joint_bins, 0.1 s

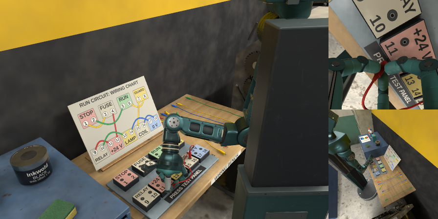R joints -87 2 103 40 -97 105, 27 322 51, 0 0 -100, 98 -18 -1, 10, tips 0 -14 136, 10 6 135, -12 7 136. Torso joints 775. Base. Camera -655 310 757, 87 3 -48, 1 -100 -4

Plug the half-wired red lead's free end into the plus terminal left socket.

130 130 127 128 126 127 0 128 128 128 128 128 128 128 128 127 128 128 128 128
